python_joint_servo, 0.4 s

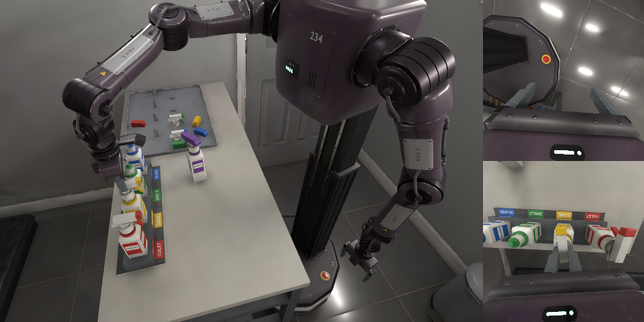R joints 92 10 -113 47 -74 16 137, 623 -136 1053, 0 0 -100, 14 99 0, 16. L joints -22 21 -58 34 8 -6 60, -59 281 568, -1 0 -100, 0 100 0, 110. Torso joints 903. Base. Camera 580 470 1625, -36 -63 -69, -86 50 0
right.servo_j([1.598, 0.180, -1.966, 0.825, -1.297, 0.282, 2.388])
right.gripper.move(0.016)
left.servo_j([-0.384, 0.359, -1.020, 0.594, 0.139, -0.097, 1.039])
left.gripper.move(0.110)
torso.move(0.903)
base.move(0.000, 0.000, 0.000)

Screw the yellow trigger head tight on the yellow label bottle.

right.servo_j([1.554, 0.186, -1.856, 0.788, -1.354, 0.186, 2.783])
right.gripper.move(0.052)
left.servo_j([-0.383, 0.358, -1.020, 0.593, 0.139, -0.096, 1.039])
